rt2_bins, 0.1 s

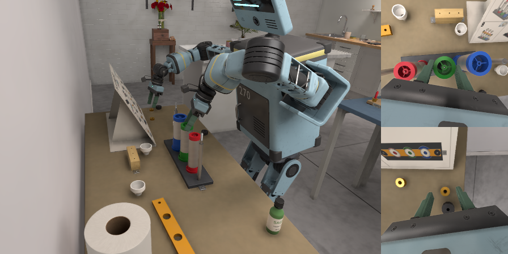R 427 -531 934, 29 7 -96, 23 -97 0, 55. L 396 41 1063, 41 -12 -90, -28 -96 0, 50. Base. Camera 706 910 1513, -31 -84 -45, -94 33 4

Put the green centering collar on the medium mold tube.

0 128 128 128 128 128 128 127 128 128 128 128 128 128 152 128 128 128
